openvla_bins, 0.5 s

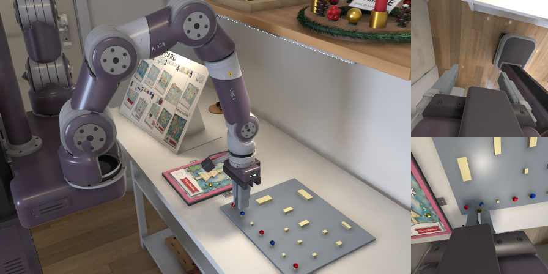R 91 165 1068, 3 88 48, 49 40 -77, 10. L -504 -109 1452, 3 88 48, 49 40 -77, 94. Base. Camera 1495, -3 -88 -48

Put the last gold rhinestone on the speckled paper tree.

83 92 194 128 128 128 0 128 128 128 128 128 128 255 128 128 128
